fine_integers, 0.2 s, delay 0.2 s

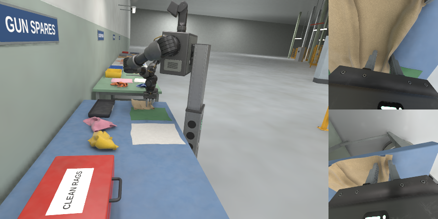R 334 -257 814, -5 9 -99, -88 -48 0, 27. L 302 -116 814, 5 -9 -99, -88 -47 0, 34. Base. Camera -291 1475 1351, 26 -91 -32, -95 -30 7
33395,-25675,81439,-26535,15806,1362,2735,30211,-11568,81400,26519,-15854,1378,3432,0,0,0

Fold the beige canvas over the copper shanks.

33426,-25698,81224,-26533,15805,1365,2234,30123,-11536,81092,26450,-15799,1383,2827,-5,0,-3
